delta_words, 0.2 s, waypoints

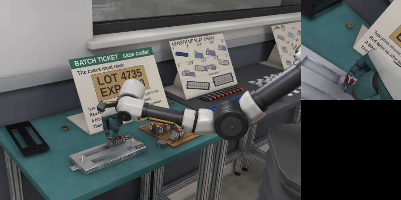R -109 588 1053, 3 100 -3, -63 4 78, 5, tips 16 32 124, 17 60 126, 6 45 63, -10 43 56, -22 42 51. Base. Camera 637, 2 38 92, 100 -5 0

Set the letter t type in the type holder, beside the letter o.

R right 3 down 5 tipaway 1 tipleft 2 close 5t503521493i503480492m500500500r500500500l501500500 B500500500
